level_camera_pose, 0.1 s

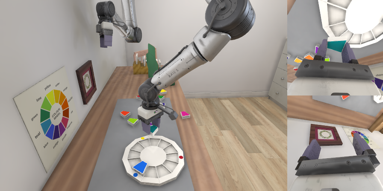R -206 146 900, -8 96 -28, 43 -22 -88, 94. L 15 430 556, 0 100 1, -74 0 -67, 43. Base. Camera 514, -2 45 89, 100 4 0
R449536475492596472543478412094 L504607389500600501426500433043 B500500500

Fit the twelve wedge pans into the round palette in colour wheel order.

L497607377500600501417500444038
